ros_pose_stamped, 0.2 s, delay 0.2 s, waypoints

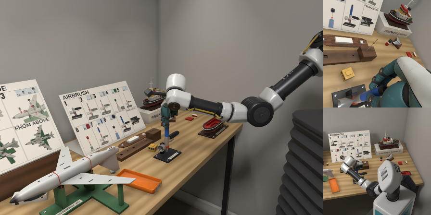R 572 -313 154, 0 1 -100, 12 -99 -1, 8, tips 20 33 124, 24 55 125, 6 57 125, -10 40 59, -21 40 53. Base. Camera 641 625 538, -5 -95 -31, -100 5 0
pose: {position: {x: 0.5719, y: -0.3135, z: 0.1541}, orientation: {x: -0.998, y: -0.058, z: 0.000, w: 0.003}}
gripper: {position: 0.0077}
thumb: {thumb_x: 0.0199, thumb_y: 0.0333, thumb_z: 0.1238}
index: {index_x: 0.0236, index_y: 0.0549, index_z: 0.1250}
middle: {middle_x: 0.0061, middle_y: 0.0572, middle_z: 0.1248}
ring: {ring_x: -0.0097, ring_y: 0.0396, ring_z: 0.0590}
little: {little_x: -0.0212, little_y: 0.0395, little_z: 0.0533}
base: {forward: 0.0000, left: 0.0000, turn_left: 0.000}

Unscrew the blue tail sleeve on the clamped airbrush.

pose: {position: {x: 0.5714, y: -0.3137, z: 0.1542}, orientation: {x: -0.879, y: -0.477, z: 0.002, w: 0.002}}
gripper: {position: 0.0000}
thumb: {thumb_x: 0.0129, thumb_y: 0.0464, thumb_z: 0.1187}
index: {index_x: 0.0219, index_y: 0.0479, index_z: 0.1223}
middle: {middle_x: 0.0061, middle_y: 0.0510, middle_z: 0.1220}
ring: {ring_x: -0.0099, ring_y: 0.0403, ring_z: 0.0579}
little: {little_x: -0.0210, little_y: 0.0400, little_z: 0.0520}
